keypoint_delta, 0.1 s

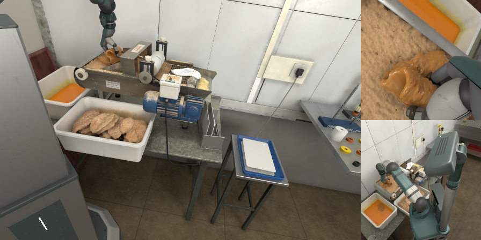R -291 396 1021, 58 80 -16, -75 60 27, 7, tips 17 37 123, 21 58 125, 4 60 125. Base. Camera 1465, 7 60 79, 99 -12 0

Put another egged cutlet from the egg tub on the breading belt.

R503500500533472488466526512t498471502i500528502m500526501
